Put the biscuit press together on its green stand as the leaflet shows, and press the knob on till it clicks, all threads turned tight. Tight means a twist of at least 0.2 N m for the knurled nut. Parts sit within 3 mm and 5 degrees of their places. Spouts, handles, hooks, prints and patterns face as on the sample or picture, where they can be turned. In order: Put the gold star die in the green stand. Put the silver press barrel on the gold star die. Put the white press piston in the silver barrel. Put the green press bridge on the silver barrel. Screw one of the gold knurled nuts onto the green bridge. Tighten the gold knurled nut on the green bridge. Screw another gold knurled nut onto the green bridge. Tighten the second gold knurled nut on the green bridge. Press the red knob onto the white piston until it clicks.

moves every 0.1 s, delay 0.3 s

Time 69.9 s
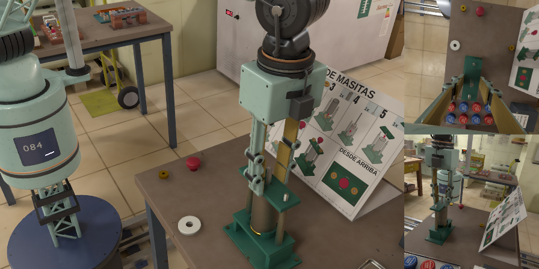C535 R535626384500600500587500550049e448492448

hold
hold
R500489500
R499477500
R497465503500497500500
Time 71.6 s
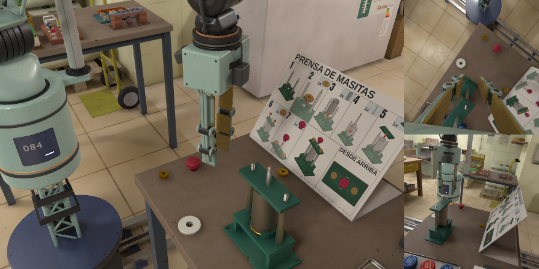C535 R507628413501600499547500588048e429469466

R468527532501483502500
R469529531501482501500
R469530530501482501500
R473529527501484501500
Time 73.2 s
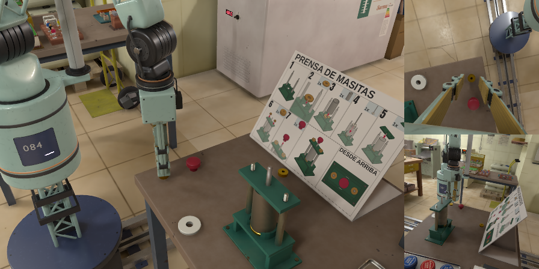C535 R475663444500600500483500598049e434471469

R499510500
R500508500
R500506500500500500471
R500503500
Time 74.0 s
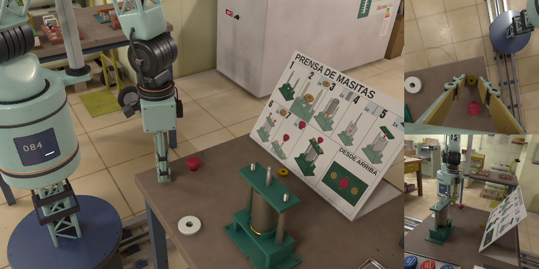C535 R475670444500600500483500598028e439475466

hold
hold
hold
R500492500500498500500
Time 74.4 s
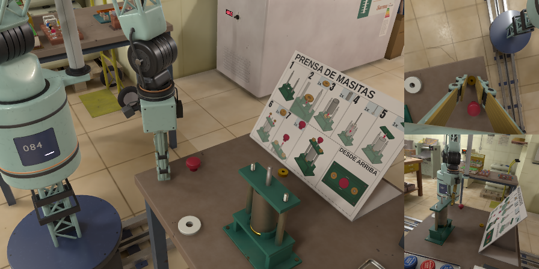C535 R475670444500600500483500598027e439475466

R501482499500496500500
R503470496500493500500
R508463491500489500500
R514458485501487501500
R520458480500486501500
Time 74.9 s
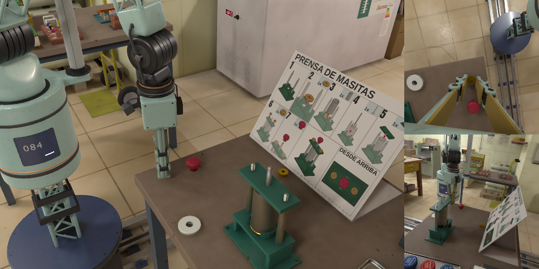C535 R475664443500600500478500598027e433470469

R524462475500485500500
R527466471500485500500
R529470468500485500500
R531473467499485500500
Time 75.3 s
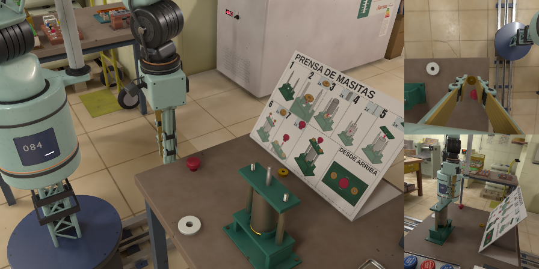C535 R482646436500600500459500591027e425464472

R532474466499485499500
R532475466499485499500
R532476465499485499500
R533476465499485499500
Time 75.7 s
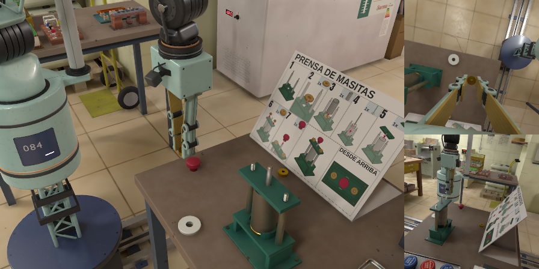C535 R495633423499600501439499579027e426466468

R533475465499485499500
R533476466499484498500
R532476466498484498500
R532476465498485499500
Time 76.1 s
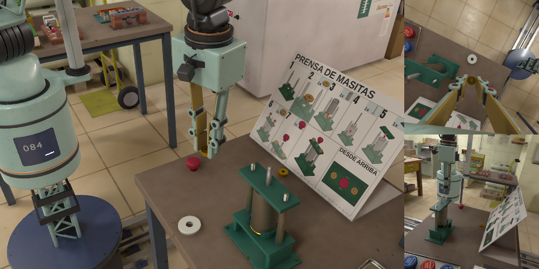C535 R508621408499600501422498563027e430471462

R533477465499485499500
R533481464499485499500
R534487464499485499500
R534494464499486498500
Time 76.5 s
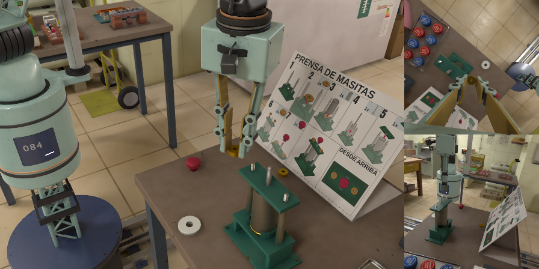C535 R522610393499600501410499543027e437479455

R529509470499487498500
R521520477499489498500
R513525486498491498500
R506524493498493499500
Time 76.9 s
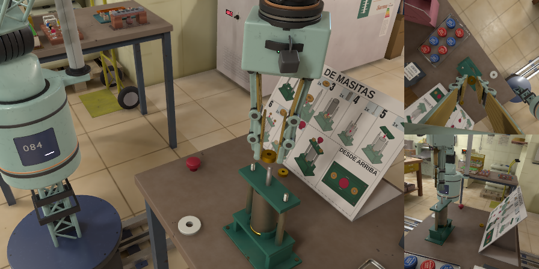C535 R536605378499600502402498522027e448493445

R502517498
R501511499
R500505500
hold
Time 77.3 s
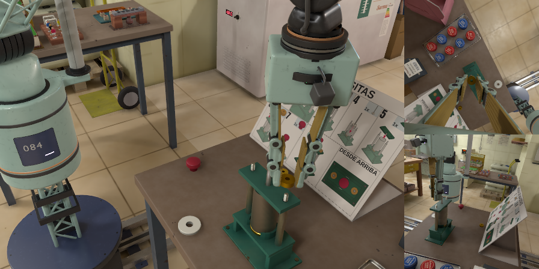C535 R541614373499600500400499509027e451498442

hold
hold
R500503500
R500505500
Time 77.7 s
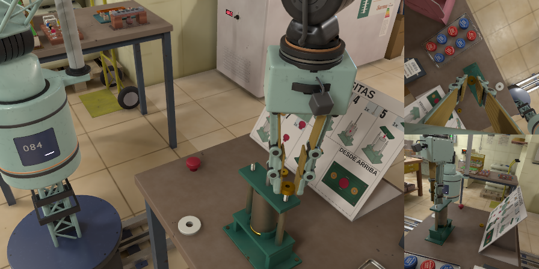C535 R541616373500600500400500509027e451498442

R501507500
R500506500
R500506500
R500505500
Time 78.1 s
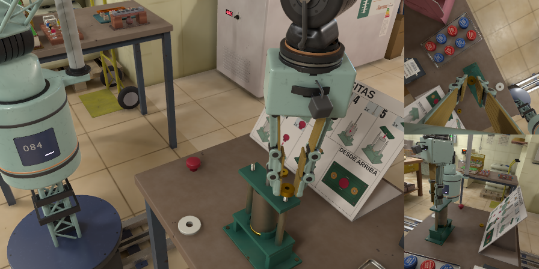C535 R541618373500600500400500509027e452499442

R500505500
R500504500
R500502500
hold
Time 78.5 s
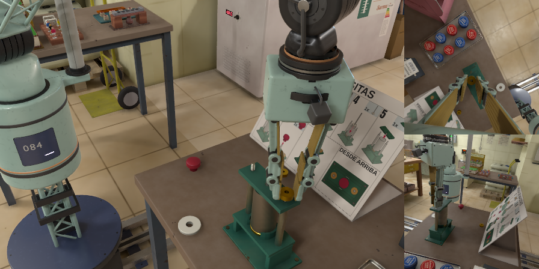C535 R542621373500600500400500509027e452500442

hold
R500502500500516500500
R500502500500533500500
R500502500500539500500
R500502500500540500500
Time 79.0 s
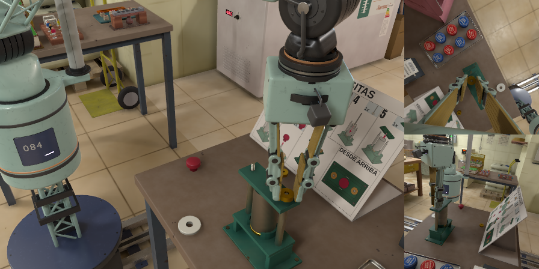C535 R542621373500600500401500512027e452500441

R500502500500540500500
R500502500500540500500
R500502500500539500500
R500502500500540500500
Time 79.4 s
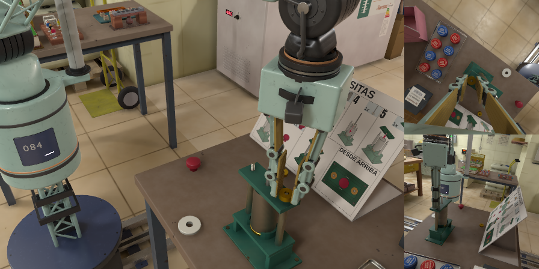C535 R542621373500600500425500566027e452500442

R500502500500540500500
R500502500500540500500
R500502500500539500500
R500502500500539500500
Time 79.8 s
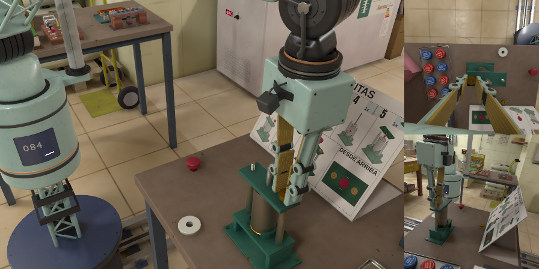C535 R542621373500600500475500597027e452500441

R500502500500540500500
R500502501500540500500
R500502501500540500500
R500502501500540500500
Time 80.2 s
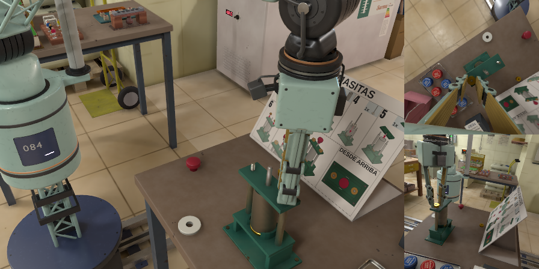C535 R542621373500600500534500594027e452500441

R500502500500540500500
R500502500500539500500
R500502500500539500500
R500502501500540500500
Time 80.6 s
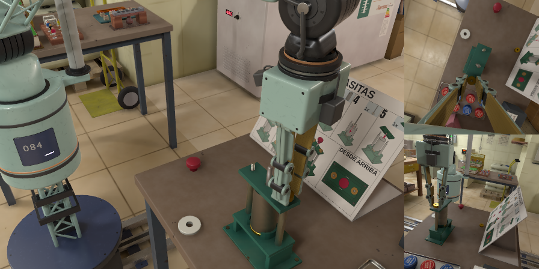C535 R542621373500600500582500558027e452500441

R500502501500540500500
R500502501500540500500
R500502500500539500500
R500502500500539500500
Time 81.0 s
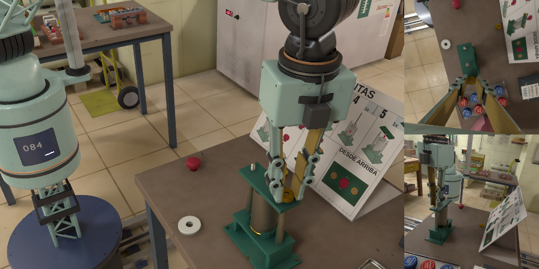C535 R542621373500600500600500501027e452500442

R500502500500540500500
R500502500500540500504
R500502500501539500500
R500502500500540500500
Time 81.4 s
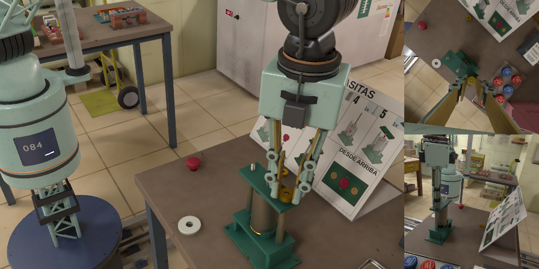C535 R542621373500600500583500445026e452499442

R500502500500540500500
R500502500501540500500
R500502500500540500500
R500502500500539500500
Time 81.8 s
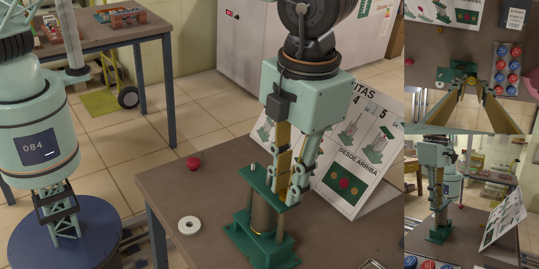C535 R542621373500600499537499407027e452500442

R500502500501539500500
R500502500500532500510
R500502500500516500509
hold
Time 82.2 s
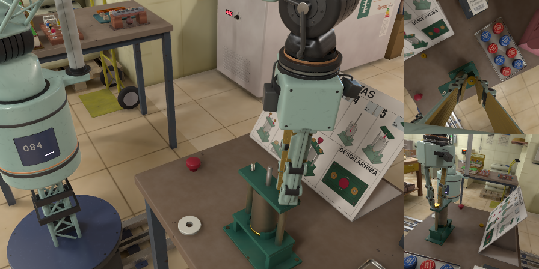C535 R542621373500600500478500402027e452500442

hold
hold
hold
hold
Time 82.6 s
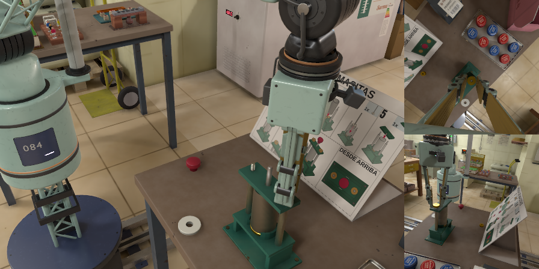C535 R542622373500600500457500410036e453500441

hold
R500500500500483500500
R500500500500465500500
R500500500500459500500
R500500500500459500500
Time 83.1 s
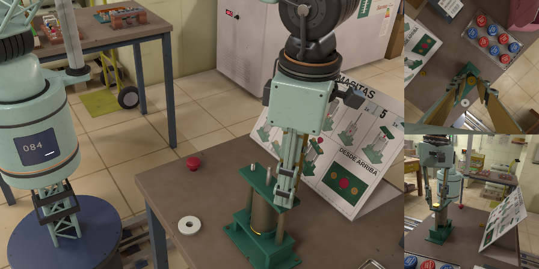C535 R542622373500600500467500406036e453500442

R500500500500460500500
R500500500500460500500
R500500500500459500500
R500500500500459500500
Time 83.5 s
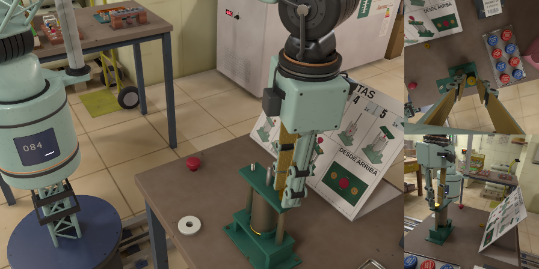C535 R542622373500600500529500404036e452500442

R500500500500459500500
R500500500500460500500
R500500500500460500500
R500500500500459500500
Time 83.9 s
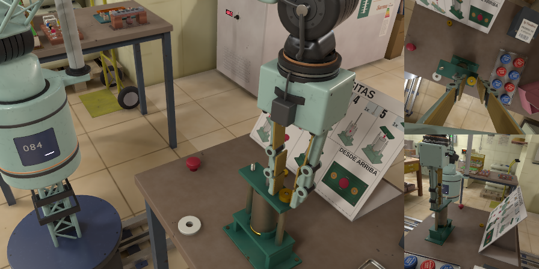C535 R542622373500600500580500440036e452500442

R500500500500459500500
R500500500500460501500
R500500500500460501500
R500500500500459500500
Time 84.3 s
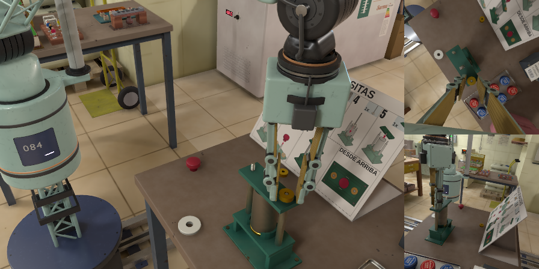C535 R542622373501600500600499498036e452500441

R500500500500459500500
R500500500500459500500
R500500500500459500500
R499500500500460500500
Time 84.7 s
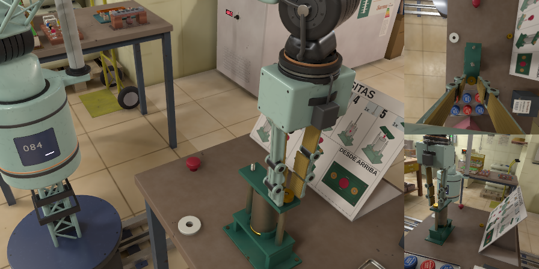C535 R542621373500600500582500557036e452500441

R500500500500460500500
R500500500500459500500
R500500500500459500500
R500500500500460500500
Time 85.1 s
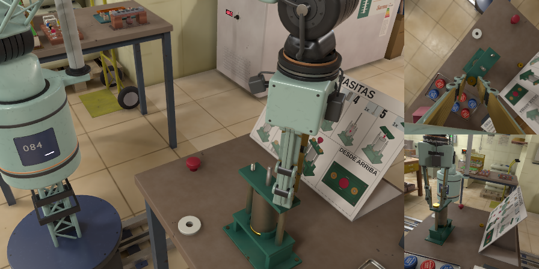C535 R542622373500600500533500594036e452500441

R500500500500460500500
R500500500500459500500
R500500500500459500500
R500501500500459500500
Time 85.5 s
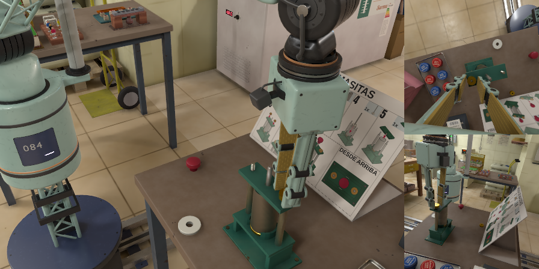C535 R542622373500600500471500596036e452500441

R500500500500460500500
R500499500500460500500
R500500500500459500500
R500500500500459500500
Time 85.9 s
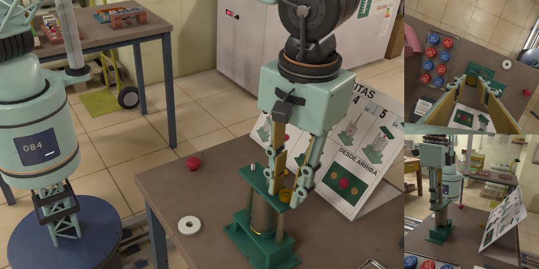C535 R542622373500600500420500560036e452500441

R500500500500459500500
R500500500500460500500
R500500500500460500500
R500500500500462500483
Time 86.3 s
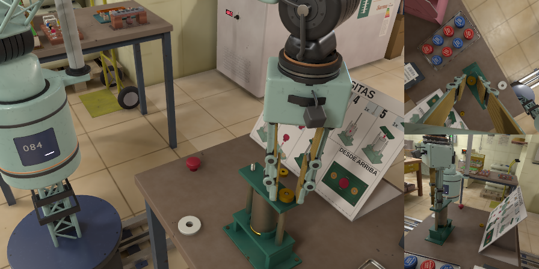C535 R542622373500600500400500501036e452500441

R500500500500475500500
R500500500500490500500
hold
R500500500500500500500
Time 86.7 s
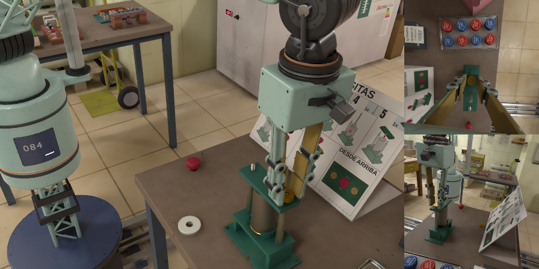C535 R542622373500600500413500451027e453500441

hold
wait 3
R500500500500517500500
R500500500500533500500
R500500500500539500500
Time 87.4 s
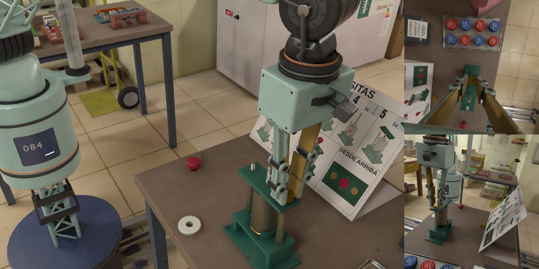C535 R542622373500600500414500449025e453500441

R500500500500539500500
R500500500500539500500
R500500500500539500500
R500500500500539500500
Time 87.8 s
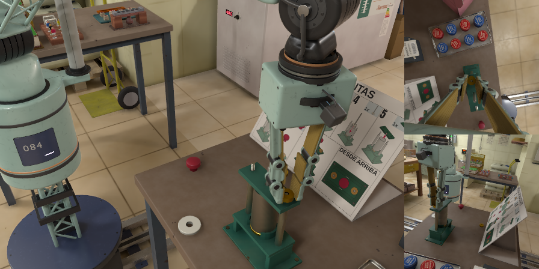C535 R542622373500600500400500495025e453500441

R500500500500539500500
R500500500500539500500
R500500500500539500500
R500500500500539500500
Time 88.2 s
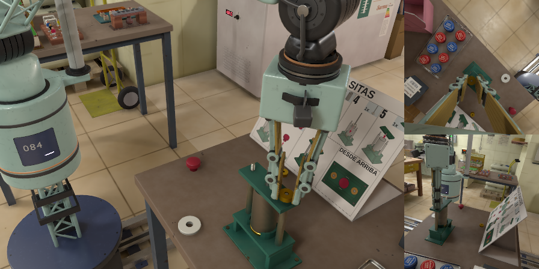C535 R542622373500600500415500552025e452500441

R500500500500539500500
R500500500500538500500
R500500500500539500500
R500500500500539500500
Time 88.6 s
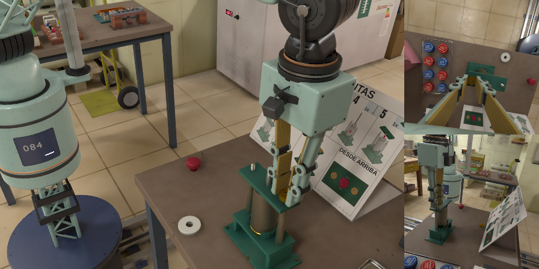C535 R542622373500600500466500594025e452500441

R500500500500539500500
R500500500500539500500
R500500500500539500500
R500500500500539500500
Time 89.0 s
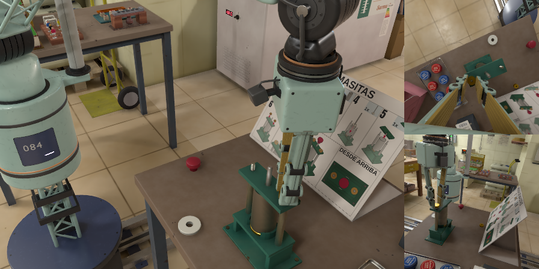C535 R542622373500600500518500598025e452500441

R500500500500539500500
R500500501500539500500
R500500501500539500500
R500500500500539500500
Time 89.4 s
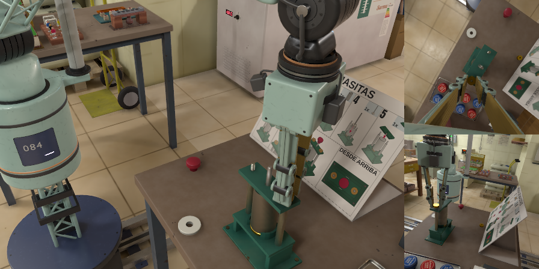C535 R542622373500600500571500571025e452500441

R500500500500538500500
R500500500500539500500
R500500501500539500500
R500500501500539500500
